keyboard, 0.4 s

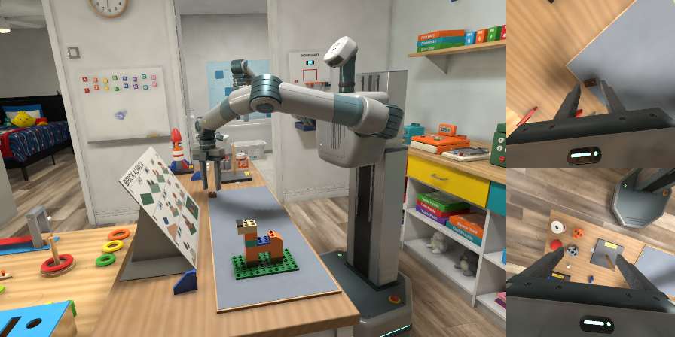R -68 174 1625, 0 100 0, 34 0 -94, 128. L -194 407 1204, 0 100 0, 93 0 -37, 50. Base. Camera 1224, -1 27 96, 100 5 0

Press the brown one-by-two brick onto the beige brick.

L> f8 w1 q2
